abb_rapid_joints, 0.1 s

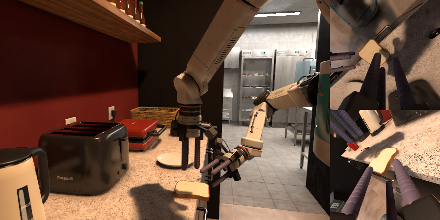R joints 54 72 80 138 -50 31 76, 464 -70 27, 66 70 -29, 75 -61 25, 56. L joints 147 2 27 111 -12 -48 25, 526 62 115, 1 -1 -100, 48 88 0, 32. Torso joints 777. Camera 446 765 382, 21 -97 -14, -98 -21 0
T_ROB_R: MoveAbsJ [54.4,71.8,79.7,138.4,-50.3,31.2,75.9], vmax, fine, tool0;
T_ROB_R: g_MoveTo 55.9;
T_ROB_L: MoveAbsJ [146.8,1.9,27.1,110.9,-11.6,-48.2,24.7], vmax, fine, tool0;
T_ROB_L: g_MoveTo 32.3;
Set_torso [777.0];

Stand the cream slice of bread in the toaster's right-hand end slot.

T_ROB_R: MoveAbsJ [47.9,68.5,80.9,136.9,-66.1,38.2,76.7], vmax, fine, tool0;
T_ROB_L: MoveAbsJ [148.0,3.2,26.8,111.0,-11.0,-50.6,24.5], vmax, fine, tool0;
